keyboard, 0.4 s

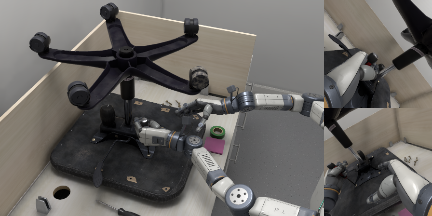R 125 893 1026, -71 49 -51, -58 -1 81, 96, tips 15 -12 123, 21 106 124, 4 106 125, -12 107 122, -28 104 102. L -51 840 977, -45 1 89, 89 1 45, 0, tips 17 -64 109, 21 -44 68, 5 -40 65, -10 -37 61, -22 -36 59. Camera 1033, 2 63 78, 100 -3 0

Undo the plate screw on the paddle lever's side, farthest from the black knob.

L> a9 r4 s5 q8 j1 middle -1 0 -1 ring -1 0 -1 little 1 0 -3
